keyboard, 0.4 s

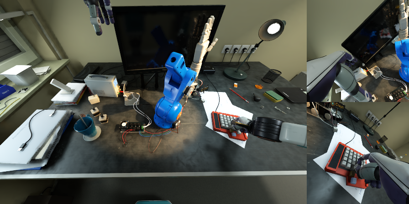R 443 525 278, 0 100 0, 55 0 84, 0, tips 33 78 95, 29 110 116, 5 29 74, -8 26 69, -19 28 65. L -140 69 374, 0 100 0, 1 0 -100, 93, tips 15 10 122, 21 -103 119, 4 -105 123, -13 -106 119, -28 -102 98. Camera 577, 0 73 68, 100 0 0

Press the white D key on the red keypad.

R> a13 f12 s8
